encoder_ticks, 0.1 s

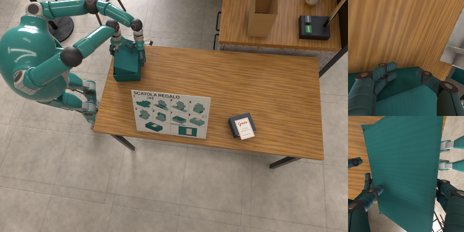R joints 133 29 -112 74 -51 71 63, 514 18 135, -6 -2 -100, -99 9 6, 98, tips 0 -57 145, 12 58 146, -12 58 146. L joints 102 30 -79 47 -59 67 -58, 626 -25 66, -5 -53 -85, 6 -85 52, 38, tips 0 28 145, 12 -27 146, -12 -27 147. Torso joints 438. Base. Camera 848 -891 1364, -4 34 -94, 99 -11 -8
3563,2378,775,2890,1472,2855,2767,98,0,-57,145,12,58,146,-12,58,146,3206,2390,1145,2578,1380,2809,1391,38,0,28,145,12,-27,146,-12,-27,147,438,0,0,2048

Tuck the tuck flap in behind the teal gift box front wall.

3570,2381,753,2943,1432,2792,2811,83,0,-57,145,12,54,147,-12,53,147,3205,2393,1145,2585,1379,2803,1398,38,0,28,145,12,-27,146,-12,-26,146,438,0,0,2048
